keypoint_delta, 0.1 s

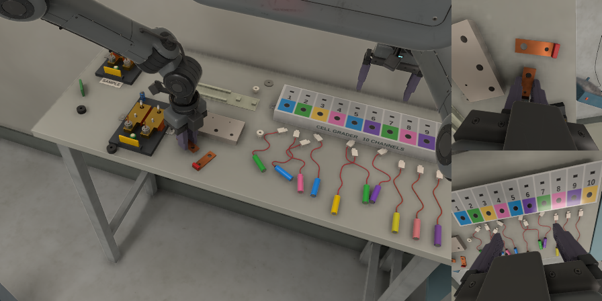R 374 634 718, 0 100 0, 94 0 -33, 94. L -78 797 693, 0 100 0, -71 0 -70, 20. Base. Camera 819, 2 77 64, 100 -2 0

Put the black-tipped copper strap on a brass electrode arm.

R500500500 L495480504509501499491501502 B500500500
